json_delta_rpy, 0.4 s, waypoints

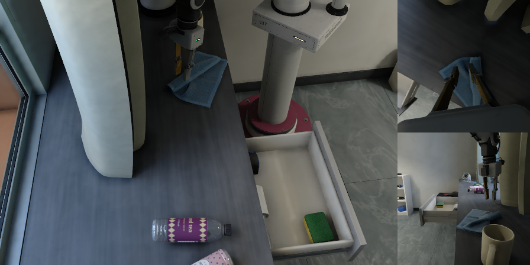R 662 -54 250, 21 -2 -98, -4 -100 1, 30. Camera 1349 604 1179, -45 -39 -80, -62 78 -3

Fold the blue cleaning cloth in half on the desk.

{"arm": {"position": {"x": 8.8, "y": -0.3, "z": -0.1}, "rotation": {"roll": 0.4, "pitch": -1.0, "yaw": -2.9}}}
